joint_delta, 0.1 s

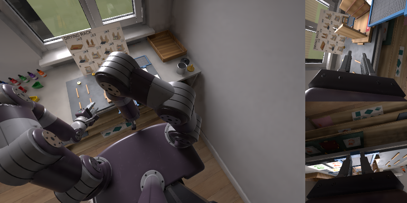R joints -45 23 36 126 40 -36 5, 344 -26 89, 54 0 -84, 0 100 0, 27. L joints 18 30 42 122 -42 -73 94, 432 161 128, 78 -42 -46, -52 -1 -86, 29. Torso joints 707. Base. Camera -1 -26 784, 42 -20 -88, -43 -90 0

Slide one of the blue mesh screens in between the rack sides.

R507529473461519524464473 L499500500499500500501500 B500500500
